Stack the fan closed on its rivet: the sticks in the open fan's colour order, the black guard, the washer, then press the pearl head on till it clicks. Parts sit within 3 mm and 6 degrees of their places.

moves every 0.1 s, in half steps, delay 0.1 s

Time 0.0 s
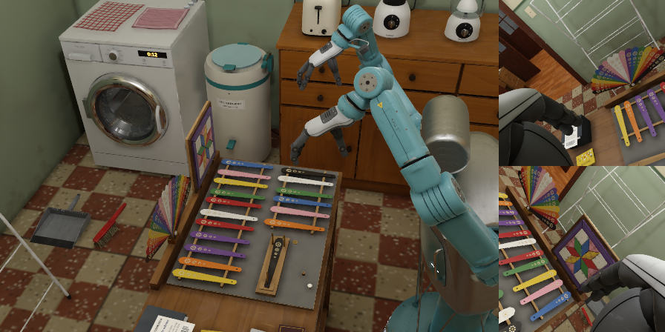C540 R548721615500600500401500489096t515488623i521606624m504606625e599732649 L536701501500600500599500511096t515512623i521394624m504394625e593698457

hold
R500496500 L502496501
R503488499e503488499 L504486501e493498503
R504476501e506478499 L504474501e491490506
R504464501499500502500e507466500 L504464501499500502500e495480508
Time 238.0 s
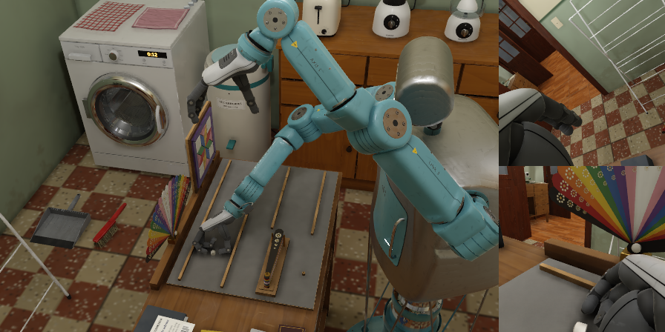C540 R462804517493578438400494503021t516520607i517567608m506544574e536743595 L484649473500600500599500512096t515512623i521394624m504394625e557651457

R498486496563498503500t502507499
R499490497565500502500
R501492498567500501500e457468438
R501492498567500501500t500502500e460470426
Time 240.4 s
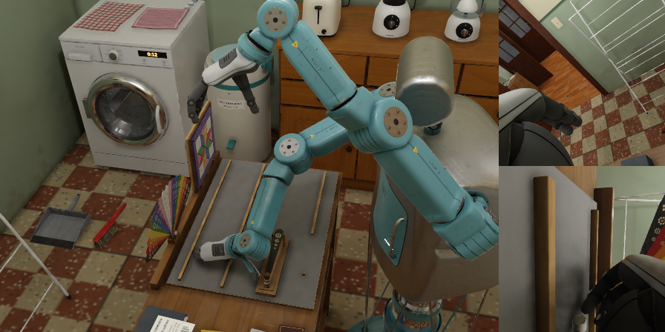C540 R462805520488572569401494488012t517528606i517566608m506544574e524736547 L484649473500600500599500512096t515512623i521394624m504394625e557651458

Ri501495500
R500502500t501502500i501495500
Rt501502500i501495500
Rt500503500i500495500
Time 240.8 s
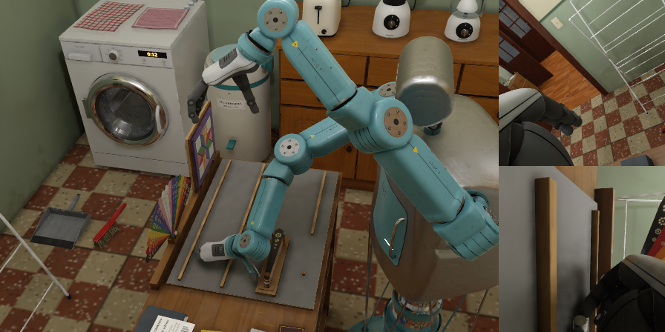C540 R462806520488572569401495488006t517531606i518560608m506544574e524736547 L484649473500600500599500512096t515512623i521394624m504394625e557651458

Rt501504500i500497500
Rt501500499i500499499
Rt501502498i501497497m500500497
Ri501497498
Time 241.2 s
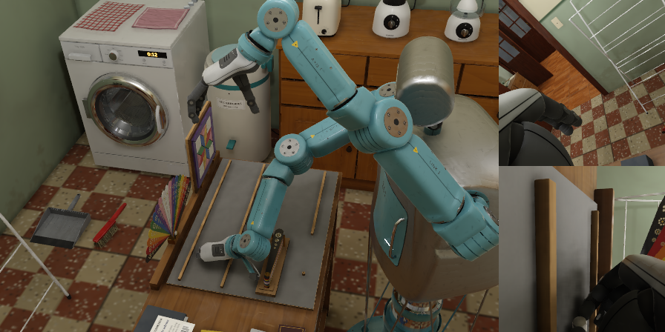C540 R462805520488572569401494488003t517533606i518558608m506544574e524736547 L484649473500600500599500512096t515512623i521394624m504394625e557651458

R500496500m500500497
R500492500497500501500t501501500m500500497
R499488502483500501500i500497499m500500497
R499486502467502500500m500500497
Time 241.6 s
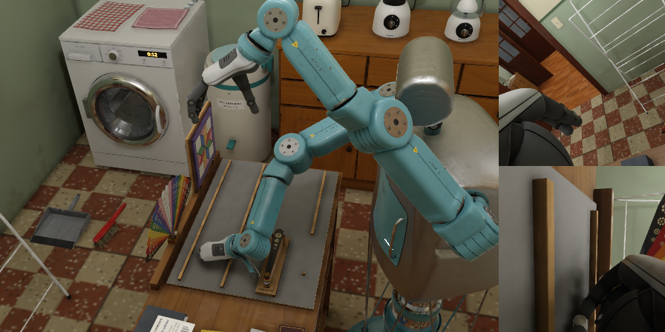C540 R462805520488572568401494488002t518534606i519558608m506544570e523736547 L484649473500600500599500512096t515512623i521394624m504394625e557651458

R498486503452504500500m500500499
R501490503443506499500
R501492503439506498500t499501499e502492595
R501494503438504500500e509498592
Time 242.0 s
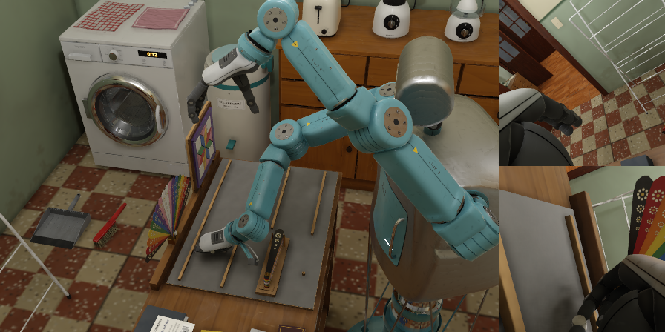C540 R462803520489590543401491493003t518533606i518558608m506544568e521734563 L484649473500600500599500512096t515512623i521394624m504394625e557651458

R499496504438504500500
R499500504438504500500
R499502504438504500500
R501508503438504500500
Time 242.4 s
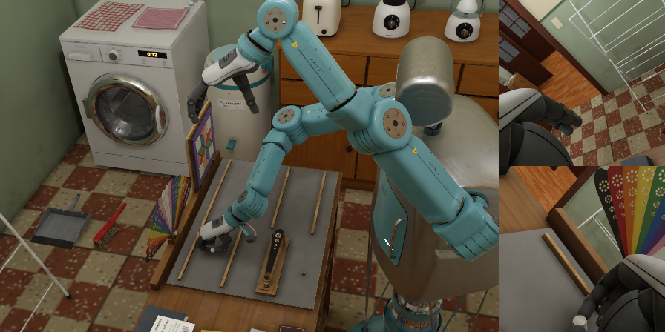C540 R462802518489599499401489500002t517534606i518558608m506544568e525735581 L484649473500600500599500512096t515512623i521394624m504394625e557651457

R501510503439504498500t500502499i501496499m500500499e537524553
R499510502438504500500i501496498m500500498e538528544
R499510502438506500500
R501512503442504500500
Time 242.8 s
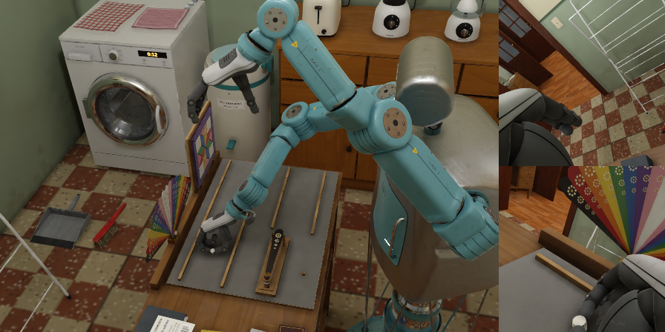C540 R462803517489589457401491508002t517534606i519557608m506544567e533740592 L484649473500600500599500512096t515512623i521394624m504394625e557651457

R502508501462502499500m500501499
R500504500
R498500499497500501500t500501499i500497499
Ri500498499m500500501
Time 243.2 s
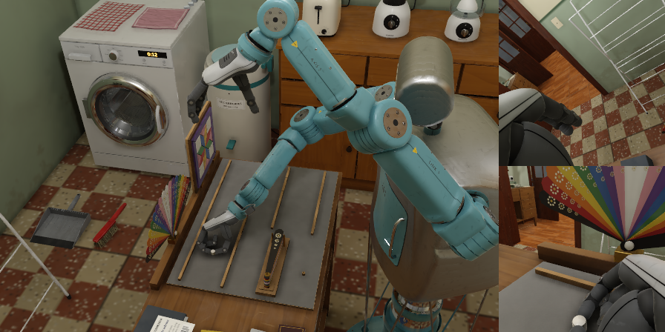C540 R462805517488574434401495512003t517533606i519557608m506545565e539746595 L484649473500600500599500512096t515512623i521394624m504394625e557651457

Rm500499502
hold
Rm500500502
R501504498
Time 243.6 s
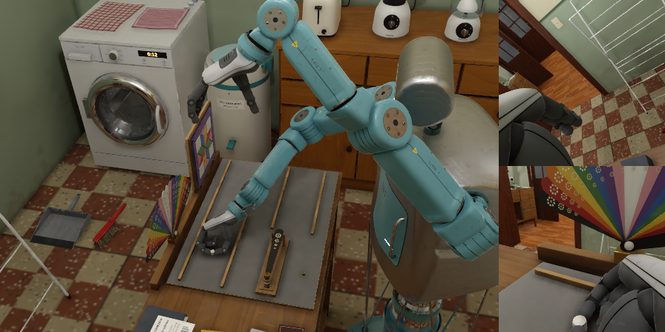C540 R462805517488574434401494512002t517534606i518558608m506544567e539746595 L484649473500600500599500512096t515512623i521394624m504394625e557651457

R501508498
R500510500
R500508500
R500506500
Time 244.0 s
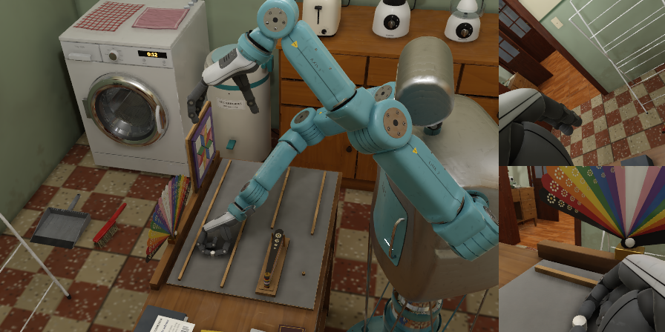C540 R462806517488574434401494512003t517534606i518558608m506544568e539747595 L484649473500600500599500512096t515512623i521394624m504394625e557651457

R500504500
R500504500i500498500
Rt499500500i500499500
Rt500499500i500501500
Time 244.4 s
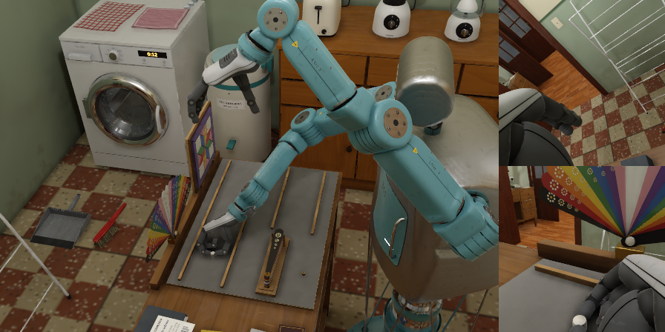C540 R462806517488574434401494512003t518534606i518558609m506544568e539747595 L484649473500600500599500512096t515512623i521394624m504394625e557651457

Rt500498500i500502499
Rt500497501i500502499
Rt499496501i499503499
Rt499492502i499507500m500500502
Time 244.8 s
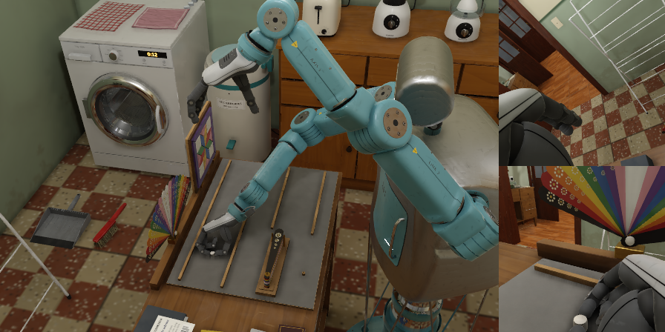C540 R462807517488574434401494512005t518532605i518561608m506544568e539747595 L484649473500600500599500512096t515512623i521394624m504394625e557651457

Rt498491502i499506500m500499504
Rt498491501m500499505
hold
R501498498507502500500t498495501m500500502
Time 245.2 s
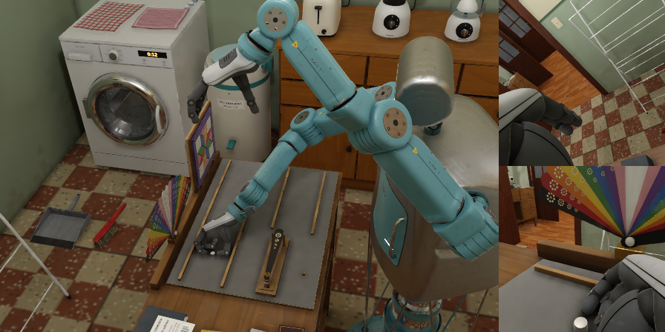C540 R462806517488574434401495512015t518525606i517567608m506543572e539747595 L484649473500600500599500512096t515512623i521394624m504394625e557651457

R501490498518502498500t498497501
R499484497533504498500t498498500
R499482497545506496500t500502500e461460479
R501484496554506495500t501504500m500500501
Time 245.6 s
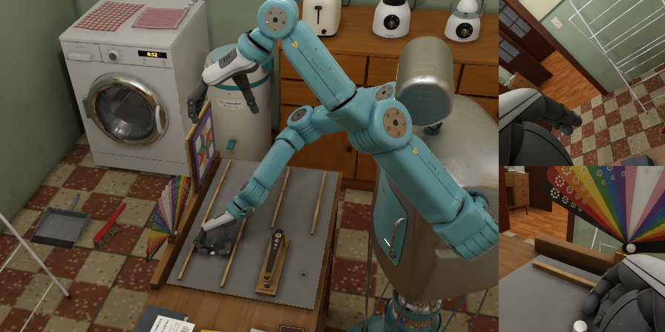C540 R462805517488584447401494513018t516522606i517567608m506543574e536744594 L484649473500600500599500512096t515512623i521394624m504394625e557651457

R499486497557506494500t501504500
R499488497558506492500t501503500
R499488497558506492500
R500490500547504495500
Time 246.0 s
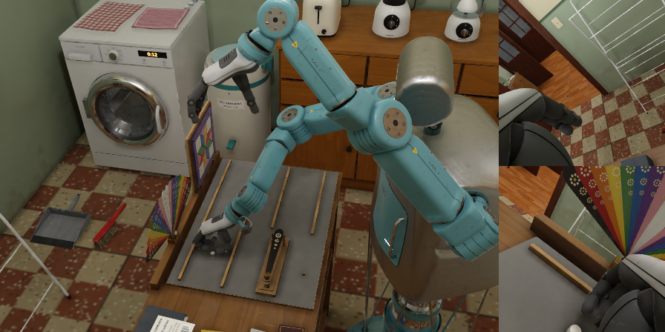C540 R462803518491599486401493515014t517527606i517567608m506543574e528738584 L484649473500600500599500512096t515512623i521394624m504394625e557651457

R500494500
R499496502507502500500
hold
R500500500
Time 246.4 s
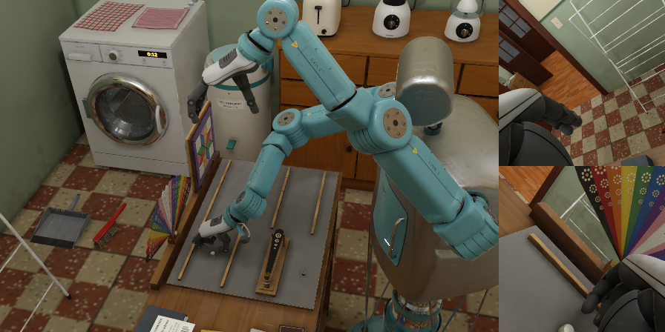C540 R462801518492600502402492516013t517527606i517567608m506543574e524735577 L484649473500600500599500512096t515512623i521394624m504394625e557651457

hold
hold
R500508500
R500518500
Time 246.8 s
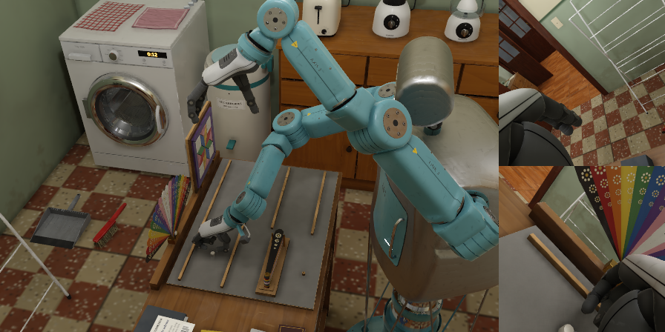C540 R462801518492600502402492516013t517527606i517567608m506543574e524735576 L484649473500600500599500512096t515512623i521394624m504394625e557651457

R501522498e501504496
R500520500
R500516500
R500512500
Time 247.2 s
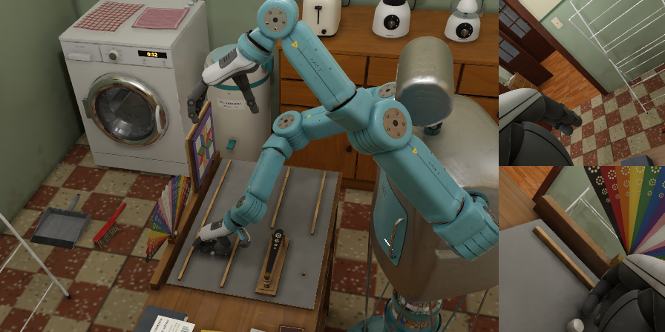C540 R462806519492600502402492516013t517527606i517567608m506543574e524736575 L484649473500600500599500512096t515512623i521394624m504394625e557651457

R500506500
R500502500
hold
hold
hold
R499500502
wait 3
Rt500503500i501495500
hold
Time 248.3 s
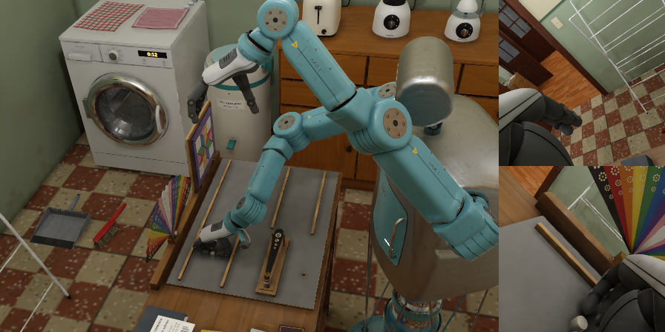C540 R462807519492600501402492516013t517527606i517567608m506543574e525737575 L484649473500600500599500512096t515512623i521394624m504394625e557651457

Rt500503500i500495500
Rt500503500i500495500
Ri500495500
Rt500503500i501495500
